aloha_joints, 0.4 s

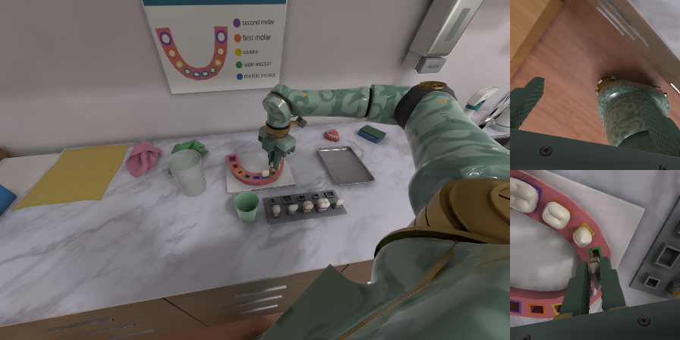R joints 95 68 -94 102 -124 97 -88, 480 -382 81, 1 0 -100, -100 -6 -1, 13. L joints 61 71 -62 121 109 -107 81, 406 336 56, 0 0 -100, 0 -100 0, 110. Torso joints 271. Base. Head -38 45. Camera 158 -50 508, 56 -43 -71, -61 -79 0
[1.073, 1.242, -1.086, 2.117, 1.903, -1.863, 1.421, 1.00, 1.659, 1.186, -1.647, 1.783, -2.157, 1.695, -1.545, 0.11, 0.271, 0.000, 0.000, 0.000, -0.662, 0.787]

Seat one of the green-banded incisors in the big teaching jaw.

[1.073, 1.242, -1.086, 2.117, 1.903, -1.863, 1.421, 1.00, 1.632, 1.179, -1.645, 1.772, -2.159, 1.667, -1.500, 0.07, 0.271, 0.000, 0.000, 0.000, -0.660, 0.788]
